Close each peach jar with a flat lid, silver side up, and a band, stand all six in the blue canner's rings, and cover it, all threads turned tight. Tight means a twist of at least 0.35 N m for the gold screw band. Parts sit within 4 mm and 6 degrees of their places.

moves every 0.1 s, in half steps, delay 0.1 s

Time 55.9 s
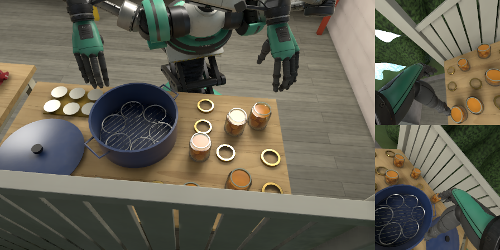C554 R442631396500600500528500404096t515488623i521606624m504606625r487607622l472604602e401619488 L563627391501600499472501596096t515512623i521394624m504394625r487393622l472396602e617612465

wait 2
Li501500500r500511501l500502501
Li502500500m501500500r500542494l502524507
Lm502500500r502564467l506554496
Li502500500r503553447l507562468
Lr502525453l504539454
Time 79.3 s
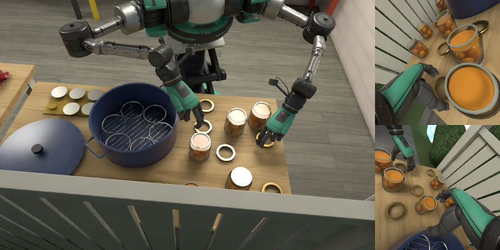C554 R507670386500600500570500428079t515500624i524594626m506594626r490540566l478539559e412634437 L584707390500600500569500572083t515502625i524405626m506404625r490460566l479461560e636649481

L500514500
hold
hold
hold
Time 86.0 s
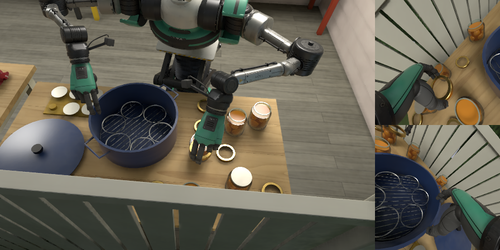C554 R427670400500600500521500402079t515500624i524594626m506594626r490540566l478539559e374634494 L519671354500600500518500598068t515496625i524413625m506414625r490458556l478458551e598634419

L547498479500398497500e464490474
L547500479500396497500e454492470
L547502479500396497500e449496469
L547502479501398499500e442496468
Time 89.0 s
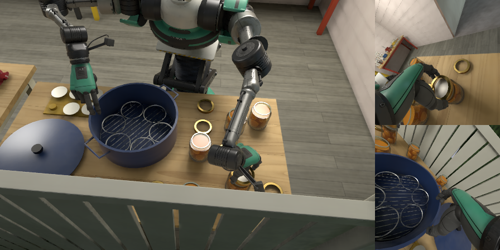C554 R427670400500600500521500402079t515500624i524594626m506594626r490540566l478539559e374634494 L549684340500600500422500437068t515496625i524413625m506414625r490458556l478458551e552627404

L500514500
L500510500
hold
hold
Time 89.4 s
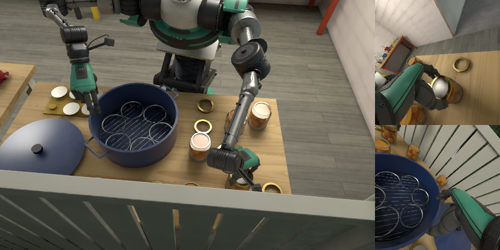C554 R427670400500600500521500402079t515500624i524594626m506594626r490540566l478539559e374634494 L549686340500600500422500437068t515496625i524413625m506414625r490458556l478458551e552628404

Lt500487500i498506500m501506499r500499500
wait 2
L501502501499522501500
L501506501499548501500
L503508500499576501500e564444513
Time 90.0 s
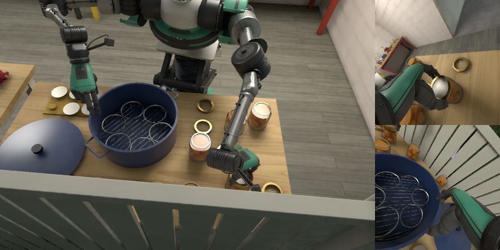C554 R427670400500600500521500402079t515500624i524594626m506594626r490540566l478539559e374634494 L549687340500600500416500445068t515496625i523413625m506414625r490457556l478458551e557624404

L503512500500596500500e578454519
L504512501500608500500e600472525
L503512500501612501500e611498530
L503510500501612501500e607508535
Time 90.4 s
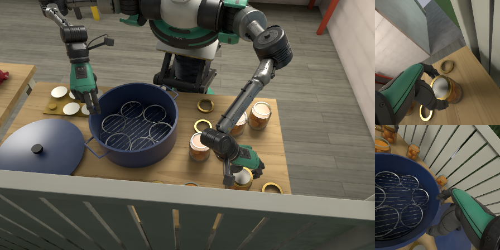C554 R427670400500600500521500402079t515500624i524594626m506594626r490540566l478539559e374634494 L549687340500600500400500509067t516497624i523414625m506414625r490457556l478458551e575618409

L503508500500612500500e608520543
L503508500500612500500e604524550
L504508498500612500500e594520555
L504508498500612500500e583518558
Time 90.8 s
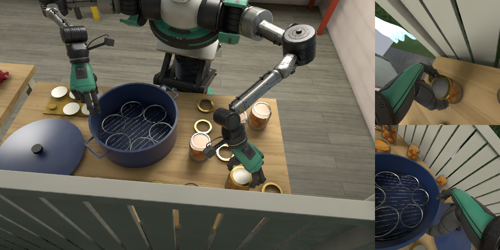C554 R427670400500600500521500402079t515500624i524594626m506594626r490540566l478539559e374634494 L549687339500600500436500577067t516496624i523413625m506414625r490457556l478458551e595621418

L503508500501612501500
L503508500501606501500
L503508500499600501500t498487500i501506500
L503508500499594501500
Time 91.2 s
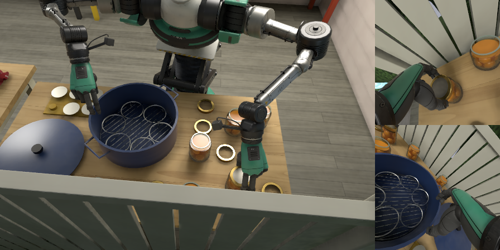C554 R427669400500600500521500402079t515500624i524594626m506594626r490540566l478539559e375633494 L549688339500600500507500600067t516496624i523413625m506414625r490457556l478458551e607626428

L504508498500588503500
L504508498501584501500
L504506498500586500500
L501506499500588500500e478536471
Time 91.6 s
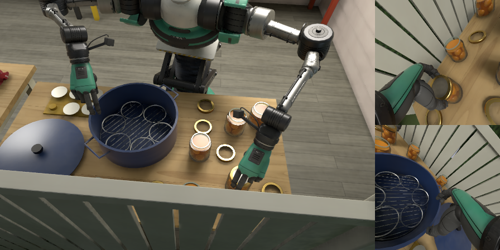C554 R427669400500600500521500402079t515500624i524594626m506594626r490540566l478539559e375633494 L549688339500600500564500577067t515496624i524413625m507414625r490457556l478458551e607629428

L501508499501594501500t501488500
L500508500501602501500
L500506500500608503500
L500508500501610501500
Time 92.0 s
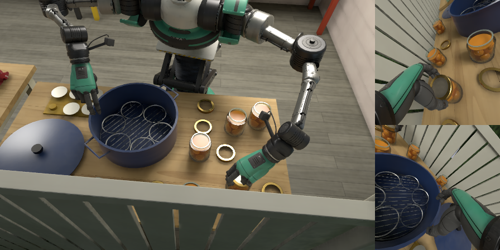C554 R427669400500600500521500402079t515500624i524594626m506594626r490540566l478539559e374634494 L549688339501600499598499520067t516496624i524413625m507414625r490457556l478458551e597635417

L500508500501600501500
L499508501500580500500
L499506501500554500500
L500506503501526499500
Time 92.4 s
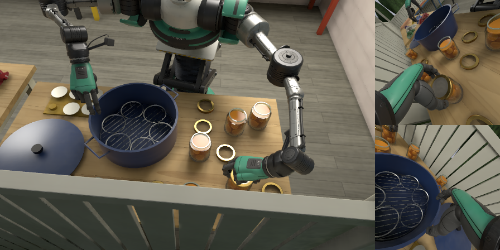C554 R427670400500600500521500402079t515500624i524594626m506594626r490540566l478539559e375634494 L549688339500600499591500458067t516496624i524413625m507414625r490457556l478458551e575637407

L500506503503508500500
hold
hold
hold
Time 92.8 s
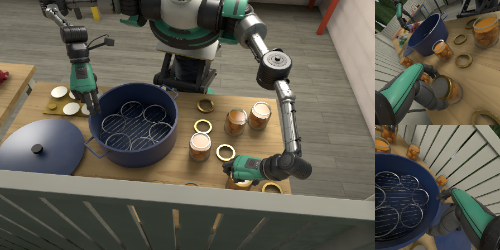C554 R427669400500600500521500402079t515500624i524594626m506594626r490540566l478539559e374634494 L549688339500600499587500452067t516496624i524413625m507414625r490457556l478458551e572637406

R503496503501500496500t500495501i500504500m500505500 Lt500482500i499507500m499508499l500500501
R509492505502500489500t500490500i500510500m500510500 L500504500t501467497i499515499m499515497r500501501l501501501
R519486512505498474500t500489499i500510499m500511500 L500500500t503452490i498523497m499522494
R529486516507498463500 L499494501t503452490l501500500
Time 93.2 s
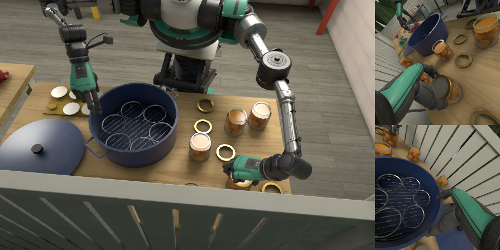C554 R429668401509600502522500402096t515491624i524603625m506603626r490540566l478539559e374634495 L549688339500600500587500452066t515495625i524414625m506415625r490458557l478459552e572637406

R538486524510498454500 L493478507500492500500t503451489i498525497m499524494r500499499
R545490528512498449500 L485458516500482500500e566474523
R548492531512498446500 L476432529500466500500m500524494
R546498532512498449500 L463416542501454501500
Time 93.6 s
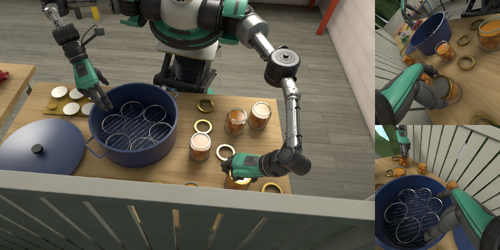C554 R439666406542590510523500403096t515488623i524605625m506606626r490540566l478539559e374636500 L546682342501600500593499462065t515495625i524414625m505415625r490457556l478458551e583633410

R545506531512498449500 L451404555500442503500
R546510530511498447500 L440400561500432503500
R542516528511498450500 L430406572500424503500e577472564
R539518526511498456500 L425418580501420501500e561470560
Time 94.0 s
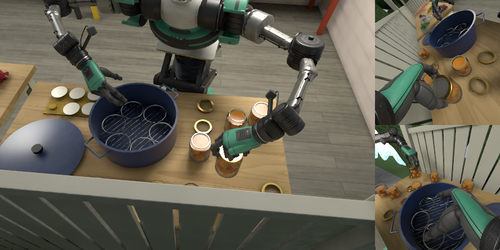C554 R450667412570569518524500403096t515488623i524605625m506606626r490540566l478539559e373639505 L535665353501600500600499508065t515495625i524415625m506415625r490457556l478458551e602628422

R529516519509500464500 L419434586501420501500
R519512512506500476500 L414450589501422501500
R509510508504500487500 L411464592501422501500
L410472594501422501500
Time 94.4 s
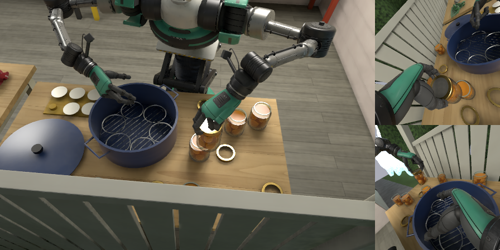C554 R455669415582553521525500403096t515488623i524605625m506606626r490540566l478539559e374641506 L518655371500600500581500559065t515495625i524414625m506415625r490457556l478458551e607623429

L408476595501422499500e459446473
L407482597501420499500e426424459
L406486598501418499500t505451488
L406490598501418501500
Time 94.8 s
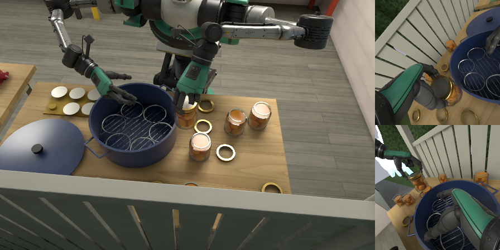C554 R455669415582553521525500403096t515488623i524605625m506606626r490540566l478539559e374641506 L499652391501600500537500593065t515495625i524414625m506415625r490457556l478458551e593609421

L406492598500418500500e333410465
L406494598500418500500e315418484
R503500503 L410494594500418500500t502455490i498523497m500521495e313436503
R511502505 L421496585500422500500t502457491i498522497e332460518
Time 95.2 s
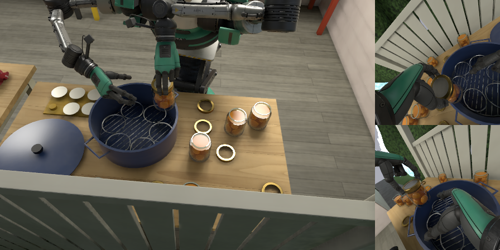C554 R455669415582553521525500403096t515488623i524605625m506606626r490540566l478539559e374641506 L480652410500600500481500598065t517495625i524414625m506415625r490457556l478458551e558593417

R526506508 L439498566500428500500t502458491m500520495e362480524
R540510510 L459498544501434501500e400490525
R549512513 L478496523501442501500e433480533
R553516514 L493496510501450501500e459482530
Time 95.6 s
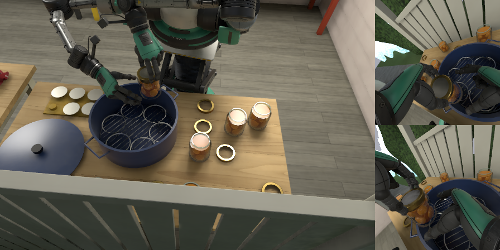C554 R462671417582553521525500403096t515488623i524605625m506606626r490540566l478539559e374642504 L471653420500600500438500578065t516495625i524414625m506415625r490457556l478458551e536589423

R547514514 L500494503500460500500e475490518
R534510510 L501494501500472500500t501462494i498519498m499518496
R520504505 L500494500500484500500t501464494i498518498m499517496
L501494501t501466495i498517498m500516497
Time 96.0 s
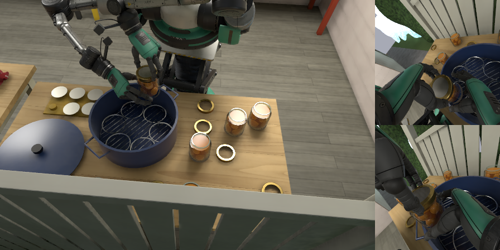C554 R469673419582553521525500403096t515488623i524605625m506606626r490540566l478539559e374643502 L470653420500600500422500563065t516495625i524414625m506415625r490457556l478458551e532588425

Lt501463494i498519498m500518496
Lt501459492i499521497m500520495
Lt501457491i499522497m500521495
hold
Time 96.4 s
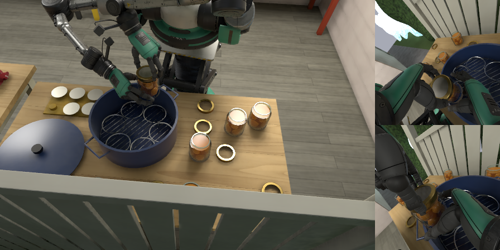C554 R469674419582553521525500403096t515488623i524605625m506606626r490540566l478539559e374643501 L471653420500600500422500563065t516495625i524414625m506415625r490457556l478458551e532588425

hold
R502498504t500509502i500496501m500496500 L501494501500504500500t502458492
Rt500514502i500490501m500491500 L501494501500508500500
R502498504t500515501i500487501m500489500 L501492501499510501500t502459493i498521498m500520496
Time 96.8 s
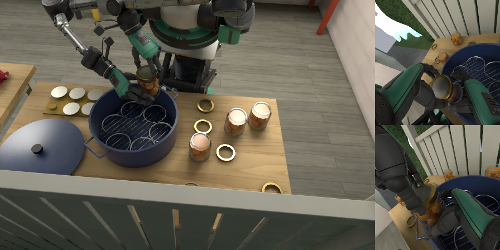C554 R469673420582553521525500403091t515495625i524600626m506602626r490540566l478539559e374643502 L471653420500600500424500565065t515495625i525414625m506415625r490457556l478458551e532588425

Rt500511500i500489500m500489500 L501492501499510501500
Rt500495500i500490500m500489500 L499494501500510500500
Ri500502500m500489500 L499494501500510500500
Rt500499500i500501500m500497500 L501494501500510500500t503457491i498522497m499521494
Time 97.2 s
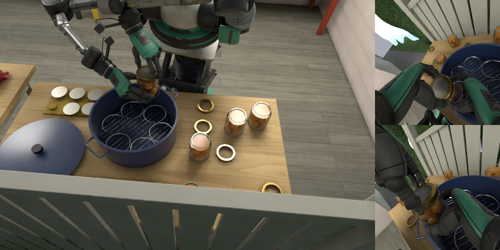C554 R469673420582553521525500403078t515495625i524590626m506588626r490540566l478539559e374643502 L470653420500600500429500570065t515495625i525414625m506415625r490457556l478458551e533588425

Rt501523500i499494500m500496499r500500499l501500499 L503494500500510500500t503454490i497523497m499522494
Rt502541497i499483500m500488498r500500497l501500497 L501494501500510500500t504452489i497524497m499523494
Rt503550491i498477498m500478495 L500494503500514500500
Rm500476495r500500497 L500494503500530500500
